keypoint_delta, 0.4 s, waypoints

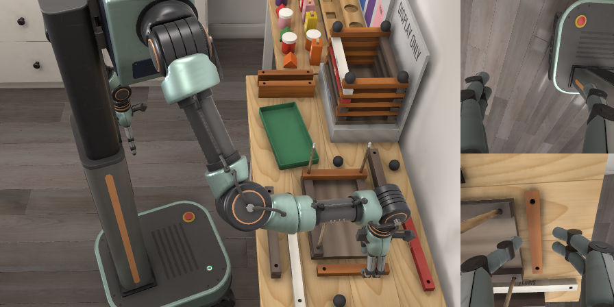R 340 1175 642, 0 100 0, 3 0 -100, 42, tips 0 -30 145, 12 29 146, -12 29 146. L -352 1447 1279, 0 100 0, 36 0 -93, 126, tips 0 75 145, 12 -74 147, -12 -74 147. Base. Camera 2044, 1 77 64, 100 -1 0

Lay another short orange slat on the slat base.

R460523499499500503499500494t500500500i500500500m500500500 L500500500 B500500500
